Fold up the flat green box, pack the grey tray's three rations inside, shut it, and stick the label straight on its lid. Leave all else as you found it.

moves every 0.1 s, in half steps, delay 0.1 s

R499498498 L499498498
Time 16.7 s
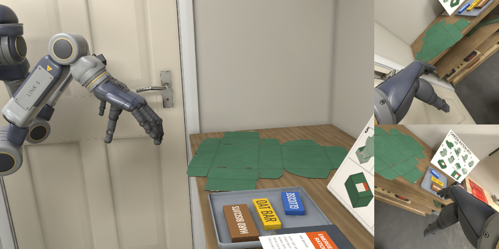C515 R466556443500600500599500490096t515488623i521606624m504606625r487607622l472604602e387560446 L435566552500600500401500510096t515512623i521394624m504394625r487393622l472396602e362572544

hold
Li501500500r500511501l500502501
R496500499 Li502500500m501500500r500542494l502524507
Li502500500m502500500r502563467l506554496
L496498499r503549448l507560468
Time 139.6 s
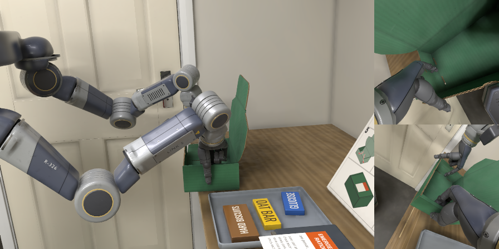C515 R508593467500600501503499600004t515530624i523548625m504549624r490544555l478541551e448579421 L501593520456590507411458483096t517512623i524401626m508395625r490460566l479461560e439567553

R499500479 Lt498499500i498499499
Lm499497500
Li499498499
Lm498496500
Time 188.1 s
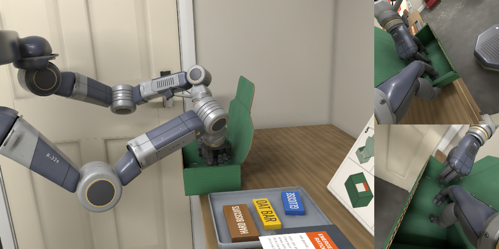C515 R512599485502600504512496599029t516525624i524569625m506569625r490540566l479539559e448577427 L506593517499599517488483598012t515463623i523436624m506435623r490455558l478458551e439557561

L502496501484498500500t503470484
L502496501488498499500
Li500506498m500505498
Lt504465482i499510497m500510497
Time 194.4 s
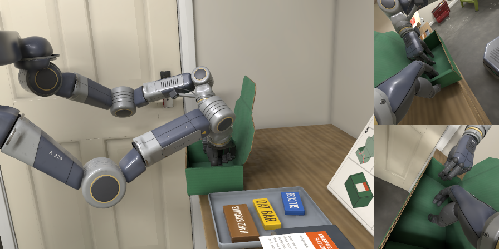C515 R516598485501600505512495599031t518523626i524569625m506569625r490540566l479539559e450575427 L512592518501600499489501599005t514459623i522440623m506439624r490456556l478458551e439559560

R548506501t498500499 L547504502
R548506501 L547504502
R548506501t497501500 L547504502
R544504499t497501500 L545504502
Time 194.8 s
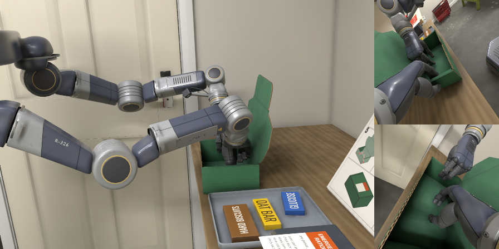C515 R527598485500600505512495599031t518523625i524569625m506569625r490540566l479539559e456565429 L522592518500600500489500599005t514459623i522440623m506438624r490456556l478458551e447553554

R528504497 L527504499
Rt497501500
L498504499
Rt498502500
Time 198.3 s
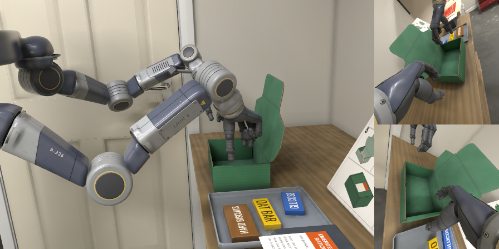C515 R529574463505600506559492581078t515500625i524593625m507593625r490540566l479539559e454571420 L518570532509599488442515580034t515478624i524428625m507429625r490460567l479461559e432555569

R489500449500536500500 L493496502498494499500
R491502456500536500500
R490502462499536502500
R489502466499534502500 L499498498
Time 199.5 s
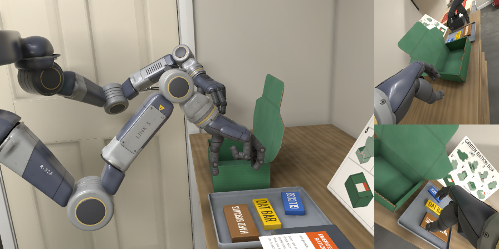C515 R523576440505600501599495510078t515500625i524593625m507593625r490540566l479539559e444583419 L517568534511598486435518574034t515478624i524428625m507429625r490460567l479461559e428557570

R492526444499520502500
R495542428
R498546423
R497530449500500500500
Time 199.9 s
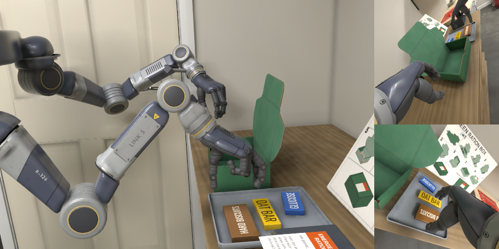C515 R522582428504600500600496495078t515500625i524593625m507593625r490540566l479539559e440586416 L517568534511598486435518574034t515478624i524428625m507429625r490460567l479461559e428557570

R498510483
R498500499
hold
hold
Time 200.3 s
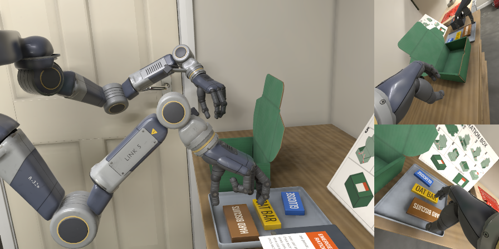C515 R522586422503600500600497495078t515500625i524593625m506593625r490540566l479539559e438588413 L517568534511598486435518574034t515478624i524428625m507429625r490460567l479461559e428557570

hold
L497498497
L495496496
L494496498
hold
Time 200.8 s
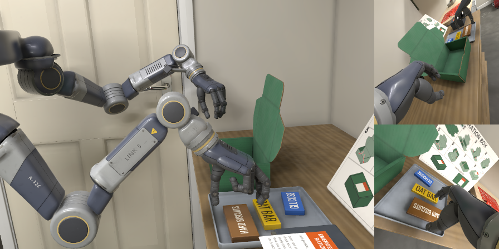C515 R522586422503600500600497495078t515500625i524593625m506593625r490540566l479539559e438588413 L517568534511598486435518574034t515478624i524428625m507429625r490460567l479461559e428557570

hold
hold
R499510498500498500500t500506500i500495500m500495500
R499520498500496500500t500508500
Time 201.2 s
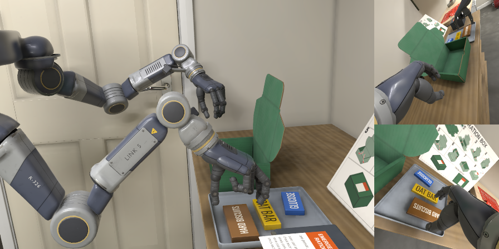C515 R522586422504600500600496495078t515500625i524592625m506593625r490540566l479539559e438588413 L516568534511598486435518574034t515478624i524428625m507429625r490460567l479461559e428557570

R499524498500494500500t500502499i500496500m500495500
R499524498500494500500t500502499i500497500m500496500
R499524498501494498500t500501500i500498500m500498500
R499522498501494498500t501511500i500494500m500494500r500501498l500500499
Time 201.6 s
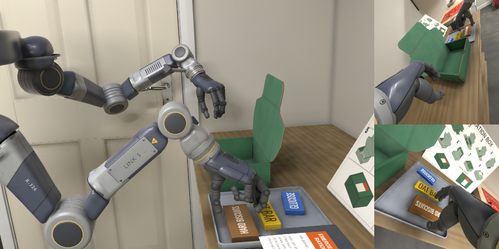C515 R522592422503600500600497499066t515506624i524587625m506587625r490540566l479539559e435590412 L516568534511598486435518574034t515478624i524428625m507429625r490460567l479461559e428557570

R499522498500496500500t500501500i500499500m500499500r500500501l500500501
R499522498t500499500i500501500m500501500r500500501l500500501
R498522499500498500500
R498520499
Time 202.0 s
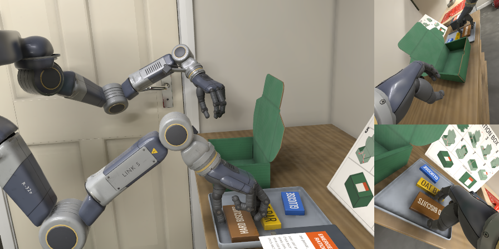C515 R522597422504600500600496502062t515509624i524585626m506585625r490540566l479539560e432592412 L516568534511598486435518574034t515478624i524428625m507429625r490460567l479461559e428557570

R498510499l500500499
R496504499
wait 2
Rt500505500i500495500m500495500
hold
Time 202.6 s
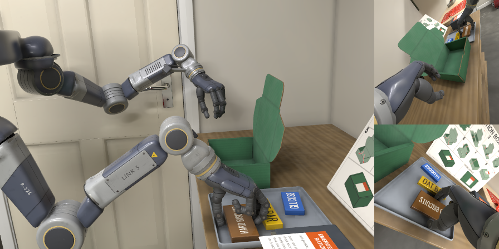C515 R522598422504600500600496503062t515508624i524586625m506586625r490540566l479539559e431592412 L516568534511598486435518574034t515478624i524428625m507429625r490460567l479461559e428557570

Ri500495500m500495500
Rt500505500i500495500m500495500
Rt500505500i500495500m500495500
Rt501500500i500495500m500499500
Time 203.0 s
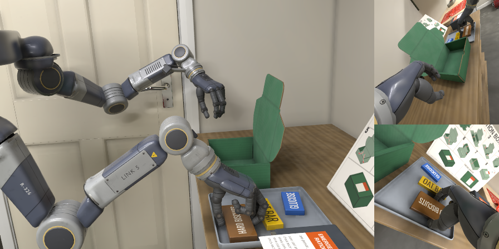C515 R522598422503600500600497503055t515510624i524580626m506580625r490540566l479539559e431592412 L516568534511598486435518574034t515478624i524428625m507429625r490460567l479461559e428557570

Rt501506500i500499500m500499500r500500499
Rt501512499i500497499m500496499r500500497l500500498
Rt501517498i499495499m500494498l501500497
Ri499494499r500500497
Rt501516498i499492499m500492498r500500497l501501497
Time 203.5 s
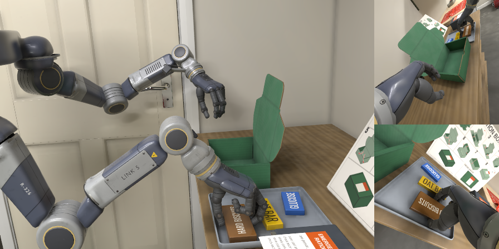C515 R522598422503600500600497503051t515512624i524578625m507578625r490540564l479539557e431592412 L516568534511598486435518574034t515478624i524428625m507429625r490460567l479461559e428557570

Rr500500497
Rr500500497l500500498
Rr500500497l500500498
hold
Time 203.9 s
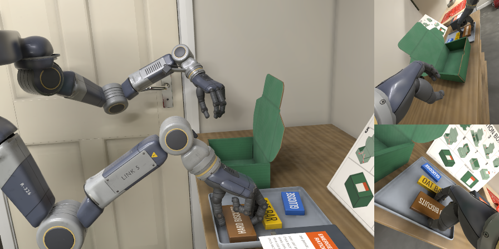C515 R522598422503600500600497503050t515512624i523577625m507577625r491540560l479540554e431592412 L516568534511598486435518574034t515478624i524428625m507429625r490460567l479461559e428557570

R498488499m499493499r499501498l500501498
R499462502
R499432510
R499414520r500501499l500501499
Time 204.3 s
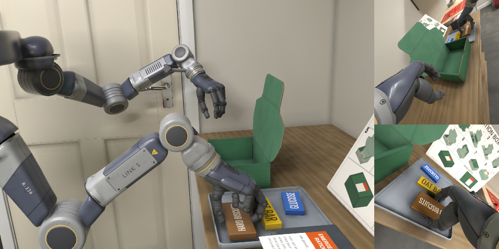C515 R522595422503600500600497503050t515513624i523577625m506577625r490541558l479541552e433591412 L517568534511598486435518574034t515478624i524428625m507429625r490460567l479461559e428557570

R500416537
R502432554
R507458574r500501499
R511482590
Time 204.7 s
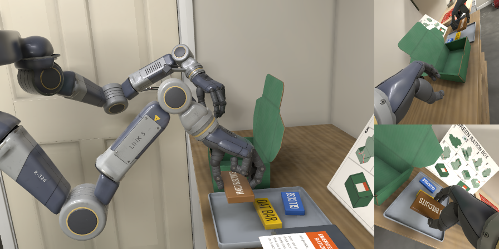C515 R522578430504600500600496503050t515513624i523577625m506577625r490541557l478542551e443584416 L516568534511598486435518574034t515478624i524428625m507429625r490460567l479461559e428557570

R513496599
R514500601
R516498602
R514500599501502498500t500515498r500501500
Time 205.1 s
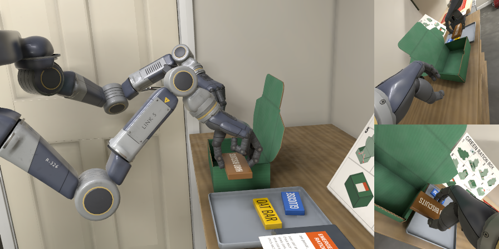C515 R525577452503600500600497503050t515513624i523577625m506577625r490542556l478542551e447579424 L516568534511598486435518574034t515478624i524428625m507429625r490460567l479461559e428557570

R514500599
R514500601
R514498601
R514498601
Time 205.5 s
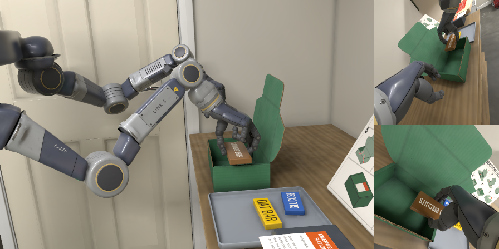C515 R529577474504600500600496502050t514513624i523577625m506578625r490543556l478542551e449571435 L516568534511598486435518574034t515478624i524428625m507429625r490460567l479461559e428557570

R510498577
R503498534
hold
hold
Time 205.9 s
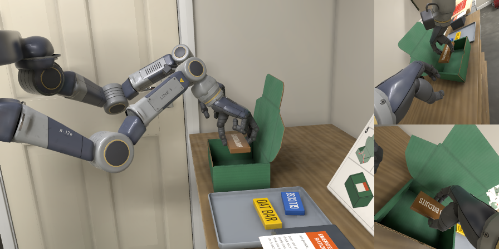C515 R531577491504600499600496502050t514513624i523577625m506578625r490543556l478542551e451563443 L516568534511598486435518574034t515478624i524428625m507429625r490460567l479461559e428557570

hold
hold
R498528499
R498560499
